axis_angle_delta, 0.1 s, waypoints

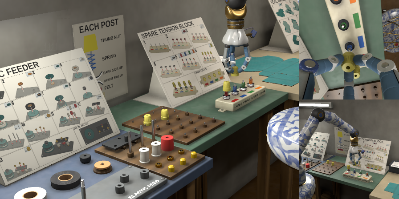R 436 -317 130, -1 0 -100, -52 85 1, 18, tips 0 -19 146, 14 8 146, -14 8 146. Base. Camera -34 1266 582, 44 -84 -32, -89 -45 -4

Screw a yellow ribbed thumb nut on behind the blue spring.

position: -0.2 0.2 -1.1; gripper: 0.3; thumb: 0.0 0.9 -0.4; index: -1.1 -0.7 -0.6; middle: 1.2 -0.7 -0.6
base: 0.0 0.0 0.0
